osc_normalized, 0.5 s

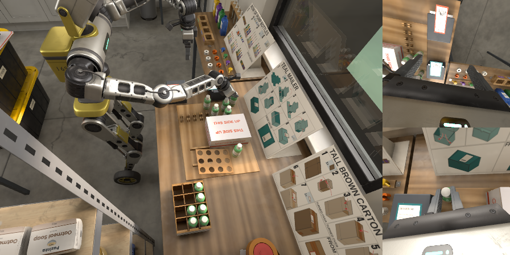R 715 -35 103, 64 18 -75, 27 -96 0, 21. L 455 97 294, 0 0 -100, 0 100 0, 110. Base. Camera 388 -794 948, 7 54 -84, 100 -7 4

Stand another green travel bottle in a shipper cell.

[0.000, 0.002, 0.110, 0.006, -0.011, 0.001, 0.73, 0.000, 0.000, 0.000, 0.000, 0.000, 0.000, -1.00, 0.000, 0.000, 0.000]
